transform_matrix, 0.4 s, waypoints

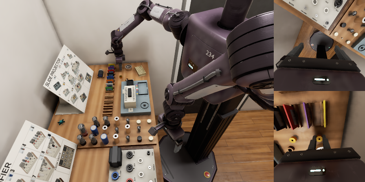R 273 -672 26, 0 0 -100, -36 -93 0, 20. L 305 97 197, 0 0 -100, 8 -100 0, 110. Base. Camera 540 369 864, -24 -64 -73, -92 40 -4
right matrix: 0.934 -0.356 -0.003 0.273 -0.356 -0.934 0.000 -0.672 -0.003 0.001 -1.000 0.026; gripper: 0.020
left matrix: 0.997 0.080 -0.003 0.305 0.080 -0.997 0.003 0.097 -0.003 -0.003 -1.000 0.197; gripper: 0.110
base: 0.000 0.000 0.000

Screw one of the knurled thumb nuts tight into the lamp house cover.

right matrix: 0.860 -0.510 -0.003 0.283 -0.510 -0.860 0.001 -0.629 -0.003 0.001 -1.000 0.076; gripper: 0.011
